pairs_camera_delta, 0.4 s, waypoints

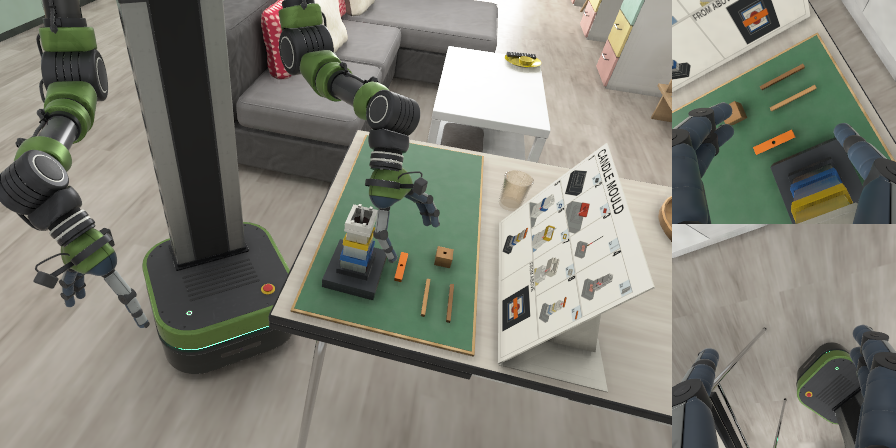R -388 140 817, -1 83 55, -92 -22 32, 126, tips 0 -75 146, 12 74 147, -12 74 147. L 146 24 933, 41 82 40, -71 56 -43, 100, tips 0 59 146, 12 -58 147, -12 -58 147. Base. Camera 1518, 6 -76 -65

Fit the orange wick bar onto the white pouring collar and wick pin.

R: position x=+0 y=+1 z=+0 | L: position x=+1 y=+12 z=+38 rotation rx=+3.7 ry=-20.6 rz=+1.5 grip=+1 thumb thumb_x=+0 thumb_y=-1 thumb_z=+0 index index_x=+0 index_y=+0 index_z=+0 middle middle_x=+0 middle_y=+0 middle_z=+0 | base forward=+0 left=+0 turn_left=+0.0
